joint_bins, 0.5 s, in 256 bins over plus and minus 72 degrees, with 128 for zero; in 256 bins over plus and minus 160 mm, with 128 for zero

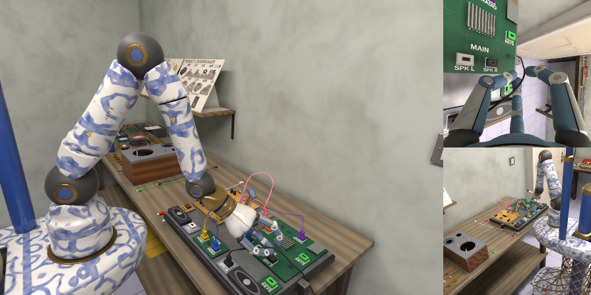R joints 25 26 -7 139 16 -33 58, 452 -289 127, 53 -54 -65, -39 -84 37, 11, tips 0 -9 147, 21 12 147, -7 4 146. Torso joints 564. Base. Camera 17 -637 588, 57 75 -33, 80 -60 2

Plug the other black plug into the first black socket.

128 126 125 119 130 135 124 17 128 128 128 128 128 128 128 128 128 128 128 128 128
